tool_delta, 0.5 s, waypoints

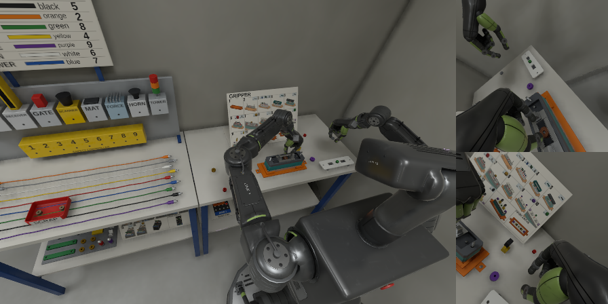R 559 635 733, 1 100 -1, -43 1 90, 9, tips 15 29 125, 15 64 125, 6 43 74, -10 40 66, -21 39 60. L 345 694 681, -7 100 -3, -96 -8 -28, 9, tips 15 -30 125, 15 -65 126, 7 -43 74, -10 -40 66, -21 -39 59. Base. Camera 815, 5 72 69, 100 -7 0

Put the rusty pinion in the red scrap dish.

R502501500500500500499t500500500i500500500m500500500r500500500l500500499 L496499542500499500499t500500500i500500500m500500500r500500500l499500500 B500500500
